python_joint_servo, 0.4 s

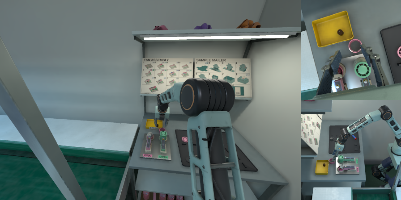R joints 2 29 9 91 -12 41 21, 648 30 102, 35 -3 -94, -13 -99 -1, 62. Torso joints 234. Camera 13 132 605, 91 -3 -42, -3 -100 0
arm.servo_j([0.042, 0.503, 0.161, 1.593, -0.215, 0.711, 0.360])
arm.gripper.move(0.062)
torso.move(0.234)

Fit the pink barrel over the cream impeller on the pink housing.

arm.servo_j([-0.278, 0.320, -0.102, 1.979, -0.516, 0.272, 0.791])
